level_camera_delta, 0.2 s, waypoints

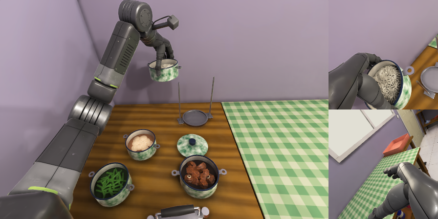R 487 212 -98, -13 26 96, 99 -5 14, 96, tips 15 -12 123, 21 106 124, 4 106 125, -13 107 122, -28 104 102. L -16 218 582, 5 100 6, -41 8 -91, 96, tips 16 19 119, 22 -107 123, 4 -106 126, -13 -104 123, -28 -106 100. Base. Head 30 28. Camera 1264, -6 60 80, 100 9 0

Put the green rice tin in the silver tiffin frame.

R500500500500500500500 L526493495500481500500t496489502i498516504m501514501r502506501l500501500 B500500500 E500500
